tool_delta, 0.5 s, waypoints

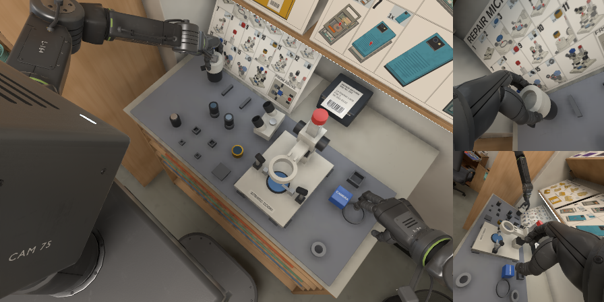R 246 614 131, -11 97 23, -41 -25 88, 45, tips 12 11 104, 20 68 105, 5 68 105, -8 34 55, -18 33 50. L -78 770 671, 0 100 -1, -45 0 -89, 50, tips 13 -8 105, 20 -71 105, 4 -71 105, -9 -35 48, -18 -35 43. Base. Camera 883, -4 91 42, 100 5 0

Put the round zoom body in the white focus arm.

R501500499499499500499t500499500m500500500r500500499l501500499 L580562430500499578485t503462489i499520497m501520495r500499499l500500500 B500500500
